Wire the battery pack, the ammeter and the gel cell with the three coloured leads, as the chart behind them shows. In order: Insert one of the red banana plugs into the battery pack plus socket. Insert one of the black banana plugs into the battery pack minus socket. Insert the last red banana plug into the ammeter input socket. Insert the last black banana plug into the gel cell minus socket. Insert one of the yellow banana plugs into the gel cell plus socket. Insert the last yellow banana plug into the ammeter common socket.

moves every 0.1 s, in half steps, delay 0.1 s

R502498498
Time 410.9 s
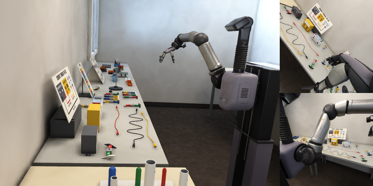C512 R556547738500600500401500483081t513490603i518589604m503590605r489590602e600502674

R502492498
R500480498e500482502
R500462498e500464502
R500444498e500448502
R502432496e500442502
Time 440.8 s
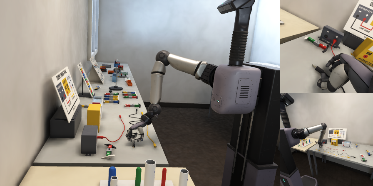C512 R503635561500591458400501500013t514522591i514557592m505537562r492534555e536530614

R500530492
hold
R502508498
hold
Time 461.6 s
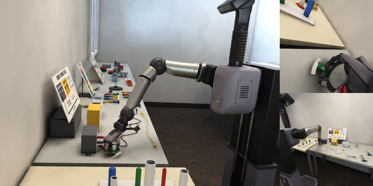C512 R477638533505600493421500438005t515525590i515550592m506537557r492534552e527538584

Rt501514493m500500497r500500498
hold
R502498496500502500500
R499498484500508500500m500501499r500501498
R499498470500516500500
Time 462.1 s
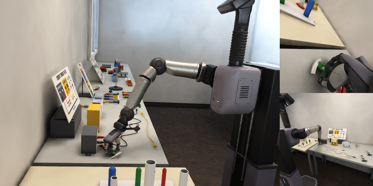C512 R477638532506600493421500439005t515525590i515550592m506537554r492534549e527538584

R494498462502530500500
R490498462502540500500
R489498470502548502500m500500499r500501499
R487498481500552502500
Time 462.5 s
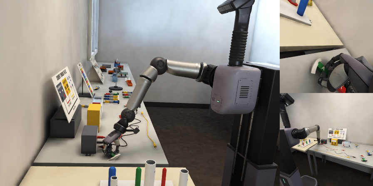C512 R476638528505600492414500449006t515525590i515549592m506537553r492535548e528536574

R485498487500556502500
R485498489500556500500
R485498489500550500500
R487498489500542500500
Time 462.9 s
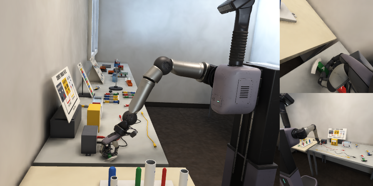C512 R474638525503600491403501477006t515525590i515549592m506537552r492536547e532534559

R492498492500528502500
R496498494500516502500
R500498498
hold
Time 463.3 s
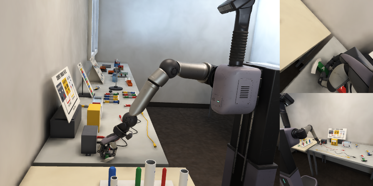C512 R472638524501600491400500495006t515525590i515549592m506537552r492536547e537535547

hold
hold
Rt500511495i502489494r500501500
Rt500504498i501496498r500501500
Rt500499500i500501500r500499500
